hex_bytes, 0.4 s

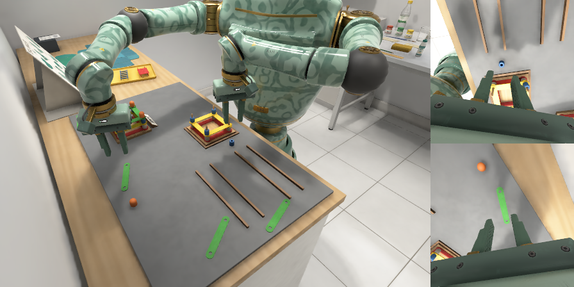R -267 429 512, 0 100 1, -98 0 -20, 33. L 44 428 650, -1 100 0, -97 -1 -23, 33. Base. Camera 550, -1 63 78, 100 2 0

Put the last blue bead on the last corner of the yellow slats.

7CC8099D9800800800B3B7E97FF8DF800800800B32800800800
